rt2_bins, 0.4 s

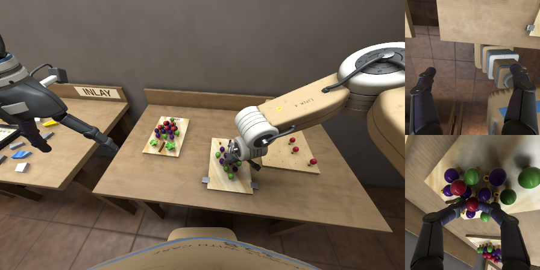R 416 -123 67, 46 0 -89, -63 70 -33, 16, tips 0 -17 145, 0 16 145. L 273 272 320, 0 0 -100, 0 -100 0, 126, tips 0 75 146, 0 -74 147. Base. Camera 96 2 558, 67 0 -75, -1 -100 0

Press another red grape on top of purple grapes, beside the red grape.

0 129 128 137 128 128 128 252 128 128 128 128 129 129 129 128 128 128 128 128 0 128 128 128 128 128 128 128 128 128
